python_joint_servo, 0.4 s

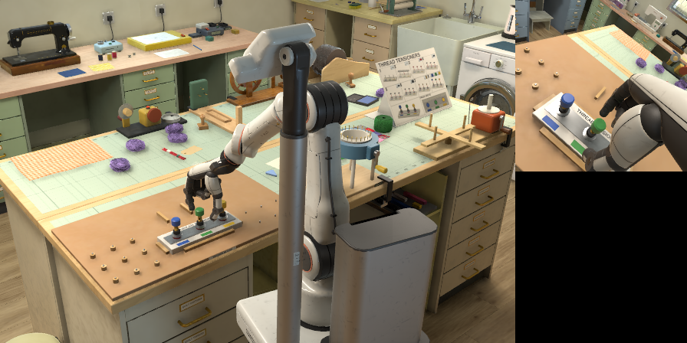R joints -5 1 126 38 30 -64, 553 139 104, -5 11 -99, 90 44 0, 45, tips 22 21 176, 21 113 178, 9 62 104, -14 58 90, -30 55 81. Torso joints 516. Base. Camera -973 645 1042, 81 -37 -45, -41 -91 0
arm.servo_j([-0.081, 0.020, 2.204, 0.664, 0.525, -1.120])
arm.gripper.move(0.045)
arm.move_thumb(0.022, 0.021, 0.176)
arm.move_index(0.021, 0.113, 0.178)
arm.move_middle(0.009, 0.062, 0.104)
arm.move_ring(-0.014, 0.058, 0.090)
arm.move_little(-0.030, 0.055, 0.081)
torso.move(0.516)
base.move(0.000, 0.000, 0.000)

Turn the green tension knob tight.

arm.servo_j([-0.067, 0.017, 2.194, 0.650, 0.574, -1.161])
arm.gripper.move(0.046)
arm.move_thumb(0.022, 0.020, 0.177)
arm.move_middle(0.009, 0.062, 0.106)
arm.move_ring(-0.014, 0.057, 0.094)
arm.move_little(-0.030, 0.055, 0.084)
